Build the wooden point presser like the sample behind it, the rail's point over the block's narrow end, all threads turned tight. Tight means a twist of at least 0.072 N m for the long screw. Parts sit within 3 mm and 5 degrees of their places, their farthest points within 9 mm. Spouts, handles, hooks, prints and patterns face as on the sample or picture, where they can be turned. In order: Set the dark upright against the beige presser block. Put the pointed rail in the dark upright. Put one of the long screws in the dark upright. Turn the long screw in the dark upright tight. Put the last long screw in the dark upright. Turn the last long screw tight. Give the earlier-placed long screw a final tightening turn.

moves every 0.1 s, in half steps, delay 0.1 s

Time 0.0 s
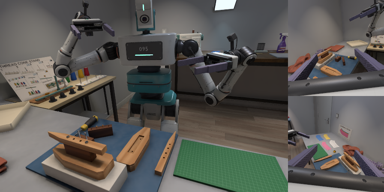C522 R456496422547529417413501451128e383540473 L542530400403507477477498597128e600588456

hold
B501500506
B504500520
B508500538
R503500497 L502502498 B511501552
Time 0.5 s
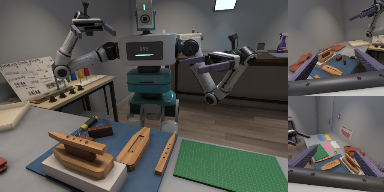C522 R459496419551529419415501447128e383540469 L546530401404507473473498596128e601588458

B512501559
L502500500 B511501559
B510500551
B507500537
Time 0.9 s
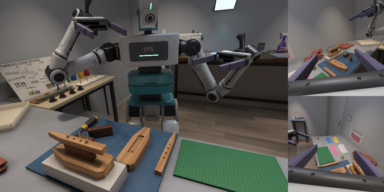C522 R475496405564529429426501433128e390539443 L563530404410507457457498590128e607588469

B504500518
R498500502
L498500500
R498500502
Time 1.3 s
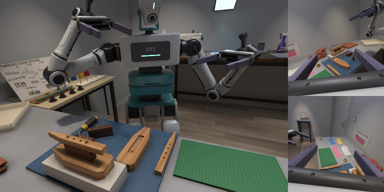C522 R479496402568529432429501430128e394540433 L568530405412507453452498588128e608588473

hold
hold
R498508500504502499460
R495516497511506498460
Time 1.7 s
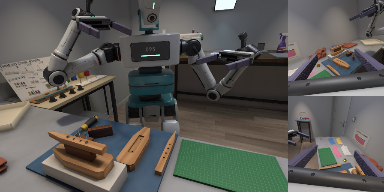C522 R478497402567530432428502430128e394540433 L568530405412507453453498588128e608588473

R491530494521512498460
R488542491529518498500
R482558490537526498460
R478568489544532497460e474464523
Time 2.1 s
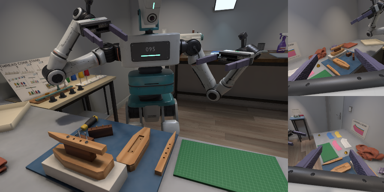C522 R476506401559543431420517443088e392537435 L568530405412507453452498588128e608588473

R476574489548536498460e470462524
R474576488548538498460e480460518
R476576489544542497470e485460513
R475576490542544497500e492466507
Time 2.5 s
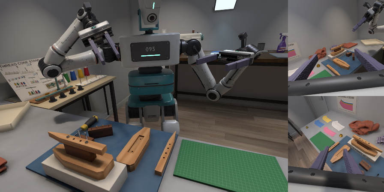C522 R471521398543563435410532472048e388530438 L568530405412507453452498588128e608588473

R473576492539546498500e498466502
R474574490537548500500e501466494
R474574490534550503500e510470482
R475574492532552505500e515468479 Le498500502
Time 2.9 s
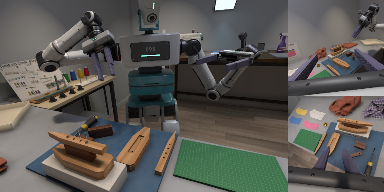C522 R465537396521581445408535516042e387523439 L568530405412507453452498588128e608588473

R475572494530554505500e516464481
R473572494527556506500e519466480
R473572492523556509500e526464475
R473572494520556513500e529466472
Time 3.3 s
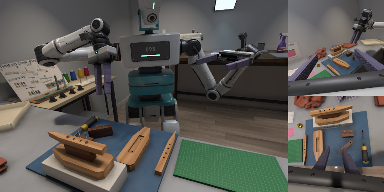C522 R460553394497592460422523558042e390516434 L568530405412507453452498588128e608588473

R475570494517558514500e536466467
R475568494515558514500e540466468
R477566495511552515500e538478469
R478562497507544514500e537488471
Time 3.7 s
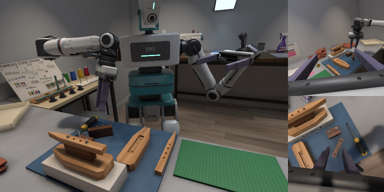C522 R453571393471594481457506590042e400507426 L568530405412507453452498588128e608588473

R484554498506536511500e532490476
R490542498504526509500
R494528499503514505500
R498518502
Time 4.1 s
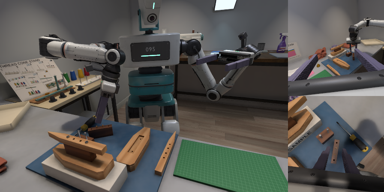C522 R451580392462592491476500597042e406507422 L568530405412507453452498588128e608588473

R500510500500502500500
R500506500
hold
R500500500
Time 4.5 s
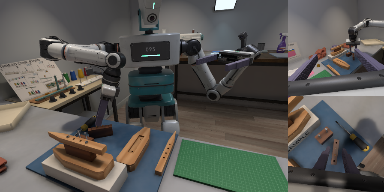C522 R451582392462592492477500597042e406508421 L568530405412507453452498588128e608588473

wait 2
R500504500
R500512500498498500500
R500522500
R500528500
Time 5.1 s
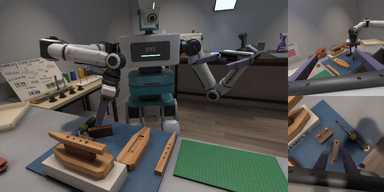C522 R451583392462592490476500597042e406509421 L568530405412507453452498588128e608588473

R500534500500498500500
R500536498
R500532500
R500526500
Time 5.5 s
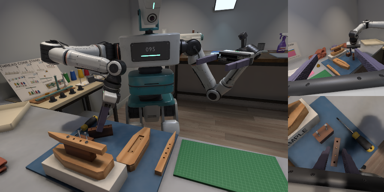C522 R451590392462592490476500597042e406512420 L568530405412507453452498588128e608588473

R500520500
R500512498
R500504500
hold
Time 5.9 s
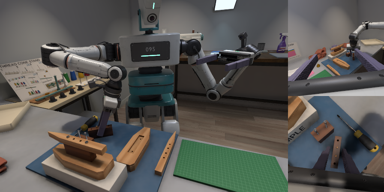C522 R451594392462592490476500597042e407514420 L568530405412507453452498588128e608588473

R500500500500500500460
R500500500500500500460
R500500500500500500460
R500500500500500500466
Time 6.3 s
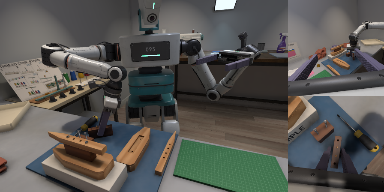C522 R451594392462592490476501597023e407514420 L568530405412507453452498588128e608588473

hold
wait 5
R500494500
R502486498500498500500
R513474497500492500500
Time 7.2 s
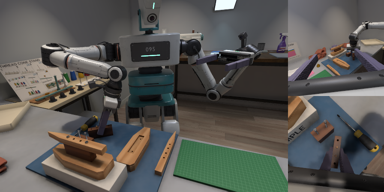C522 R451594392462592490476500597021e406514420 L568530405412507453452498588128e608588473

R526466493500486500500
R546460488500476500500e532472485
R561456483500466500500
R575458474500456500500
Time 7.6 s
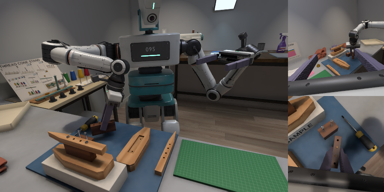C522 R456587391463592486465500594021e410510418 L568530405412507453452498588128e608588473

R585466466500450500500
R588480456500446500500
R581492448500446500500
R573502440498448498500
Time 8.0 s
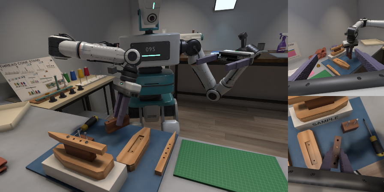C522 R474580383470592474434500575021e421506413 L568530405412507453452498588128e608588473

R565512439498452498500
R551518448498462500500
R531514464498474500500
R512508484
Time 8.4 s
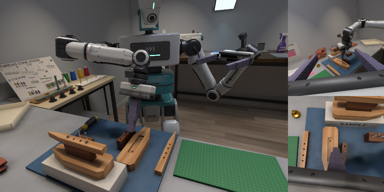C522 R489582370482592465411500545000e429509410 L568530405412507453452498588128e608588473

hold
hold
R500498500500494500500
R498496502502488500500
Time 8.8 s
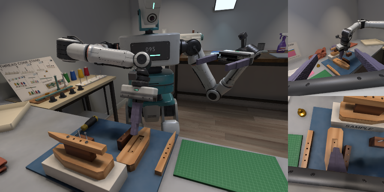C522 R490583369483592464409500542000e429509410 L568530405412507453452498588128e608588473

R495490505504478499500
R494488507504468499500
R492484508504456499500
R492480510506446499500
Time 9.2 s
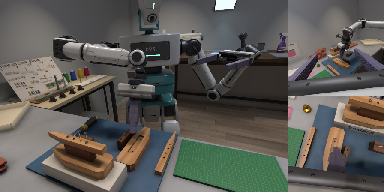C522 R489581370489593464404500528000e424508412 L568530405412507453453498588128e608588473

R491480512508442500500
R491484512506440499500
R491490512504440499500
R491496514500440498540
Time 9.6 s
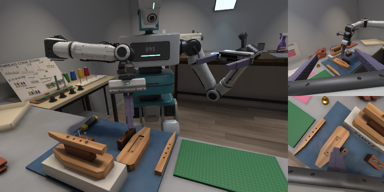C522 R487577372505594467401500485000e412508417 L568530405412507453453498588128e608588473

R489504514498440498540
R489512514497440495540e454516533
R491516512495440495540
R491514512493444494540
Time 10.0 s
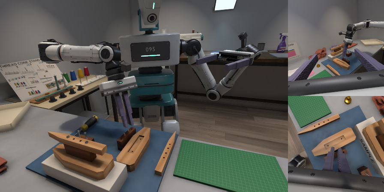C522 R485578375523593473421501438034e400513425 L568530405412507453453498588128e608588473

R492514510493452496540
R494512509495462497540
R496508507498472498536
R495506503498484500500
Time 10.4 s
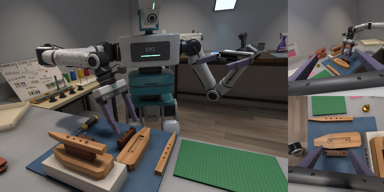C522 R483581378534591478446500416112e395517430 L568530405412507453453498588128e608588473

R500504502498492500500
R500504502
hold
R500502500
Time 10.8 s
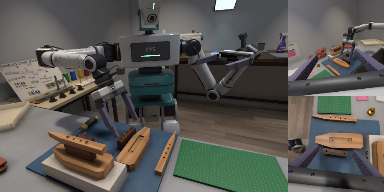C522 R483581378536591479451500413118e394517430 L568530405412507453452498588128e608588473

hold
hold
R500504500
R500510500
R500520500502500500500
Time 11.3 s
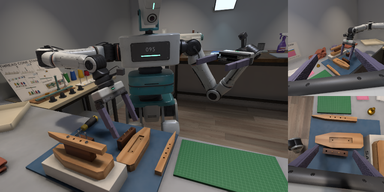C522 R483583378536591479451500413118e394518430 L568530405412507453452498588128e608588473

R500528500
R500536500
R500538500
R500532500
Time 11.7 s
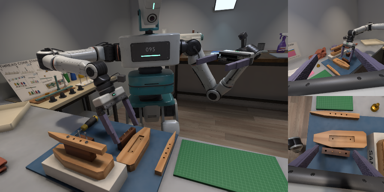C522 R483590378536591480451500413118e395521430 L568530405412507453452498588128e608588473

R500526500
R500518500
R498512500
hold
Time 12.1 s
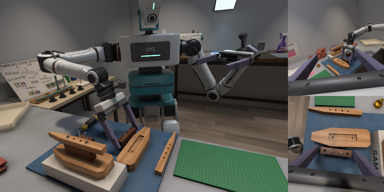C522 R483594378536591480451500413118e395523429 L568530405412507453452498588128e608588473

hold
R500500500500500500460
R500500500500500500460
R500500500500500500460
hold
R502500500500500500460
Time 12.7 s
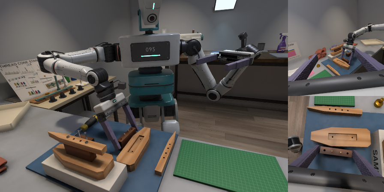C522 R483594378536591480451500413103e395523429 L568530405412507453452498588128e608588473

R502500500500500500490e500490498
R500500500500500500490e502492498
R500500500500500500490
hold
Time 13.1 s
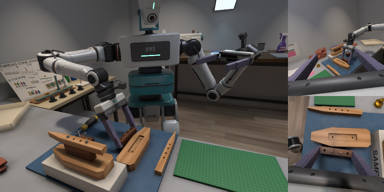C522 R483594378536591480451500413099e395522429 L568530405412507453452498588128e608588473

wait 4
R500492500
R500482500
R500468498
R503456497
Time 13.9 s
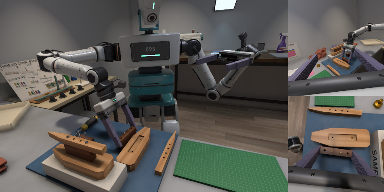C522 R483593378536591480451500413099e395521429 L568530405412507453452498588128e608588473

R511448488500496500500
R521446480500494500500
R527460471500492500500
R532482468500490500500
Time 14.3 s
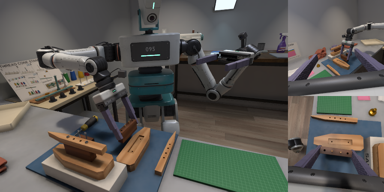C522 R486581375536591481453500411099e398517426 L568530405412507453452498588128e608588473

R530504468500490500500
R525518471500492500500
R518520482498494500500
R510516492
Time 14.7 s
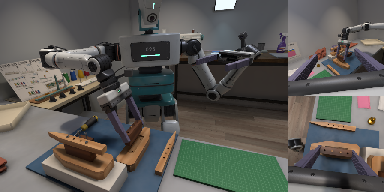C522 R492582368537591484460501408099e405518421 L568530405412507453452498588128e608588473

R503510497
R500506498500500500500
hold
hold
